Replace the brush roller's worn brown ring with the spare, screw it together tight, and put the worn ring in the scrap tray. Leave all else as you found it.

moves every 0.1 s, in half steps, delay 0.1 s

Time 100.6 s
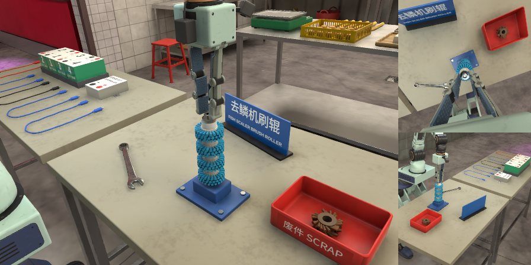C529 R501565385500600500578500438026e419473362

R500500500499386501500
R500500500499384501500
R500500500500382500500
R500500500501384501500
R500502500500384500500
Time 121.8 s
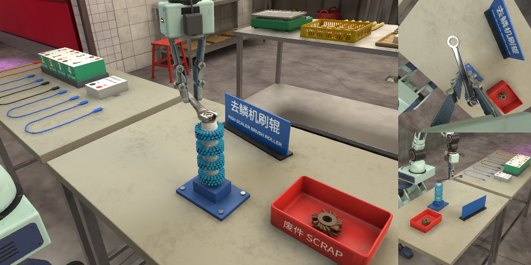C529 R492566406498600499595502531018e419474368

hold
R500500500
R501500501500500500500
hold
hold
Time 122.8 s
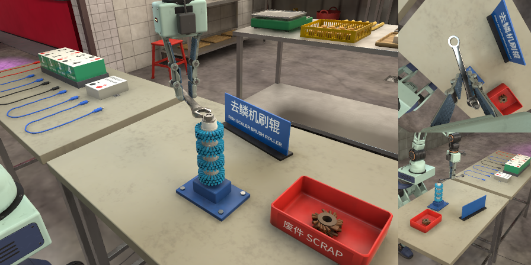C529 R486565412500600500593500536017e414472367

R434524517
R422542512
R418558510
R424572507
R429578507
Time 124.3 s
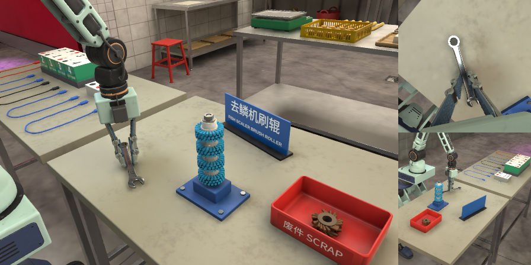C529 R446615418500600500593500536017e415474375

hold
hold
hold
hold
hold
R499480499
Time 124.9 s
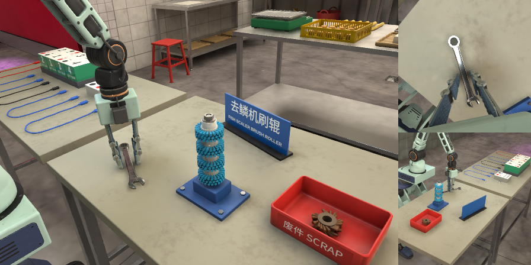C529 R446616418500600500593500536032e415475376

R500458500
R500428500
R501408501
R501396501
R500404500
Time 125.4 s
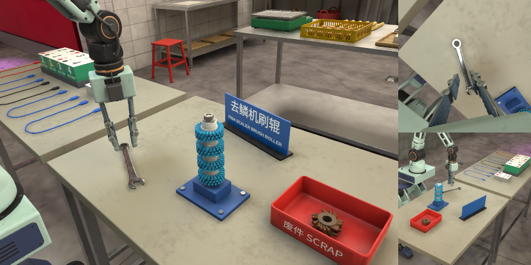C529 R446595418500600501593500536032e403470364

R500440500
hold
hold
hold
R500500500
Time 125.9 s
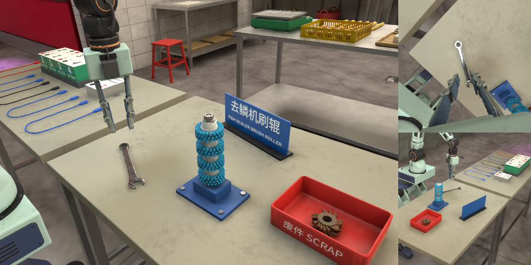C529 R446588418500600500593500536032e400470360

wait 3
R500498500500500500540
R500482500500500500540
R500466500500500500540e494498480
R500472500500500500540
R499486501500500500533
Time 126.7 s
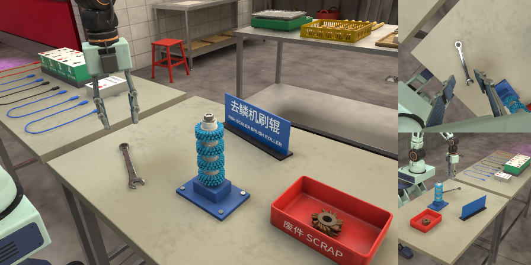C529 R446584418500600500593500536070e399469358

R500492500
hold
hold
hold
hold
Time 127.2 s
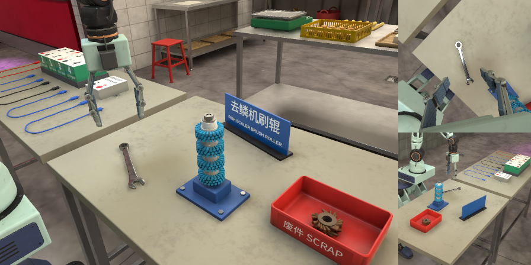C529 R446583418500600500593500536089e399469357

hold
hold
hold
hold
hold
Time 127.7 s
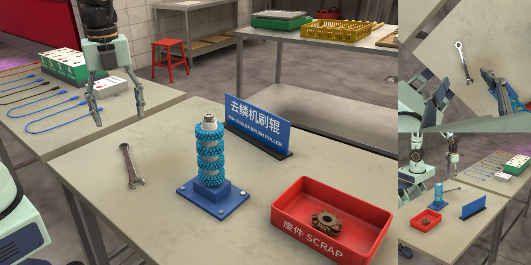C529 R446583418500600500593500536089e399469357

done
